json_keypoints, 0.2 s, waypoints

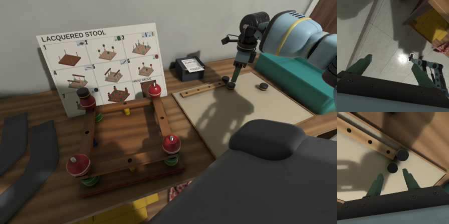R 459 -650 79, 0 -1 -100, 44 -90 1, 53. L 303 548 156, 0 0 -100, 0 -100 0, 110. Base. Head -39 47. Camera 190 -50 468, 53 -43 -73, -63 -78 0
{"right": {"points": [458.7, -649.6, 198.9, 442.9, -617.3, 78.7, 474.7, -683.1, 79.1]}, "left": {"points": [303.1, 547.5, 276.1, 303.3, 482.5, 156.1, 303.1, 612.5, 156.1]}, "base": [0.0, 0.0, 0.000], "head": [-0.679, 0.819]}

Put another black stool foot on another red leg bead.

{"right": {"points": [458.7, -649.6, 182.9, 442.9, -617.3, 62.7, 474.7, -683.1, 63.1]}, "left": {"points": [303.1, 547.7, 276.0, 303.2, 482.7, 156.0, 303.1, 612.7, 156.0]}, "base": [-0.1, -0.1, 0.000], "head": [-0.678, 0.819]}
